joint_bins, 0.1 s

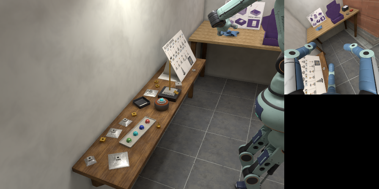R joints 25 7 117 -67 73 -89, 266 -367 434, -38 -81 -44, -36 57 -74, 79, tips 0 -53 147, 39 22 147, -39 22 147. Torso joints 309. Base. Camera 490 1269 961, 18 -82 -54, -98 -18 -5

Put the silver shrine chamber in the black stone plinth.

128 127 126 133 123 145 126 128 130 128 126 127 128 129 127 128 128 128 128 128
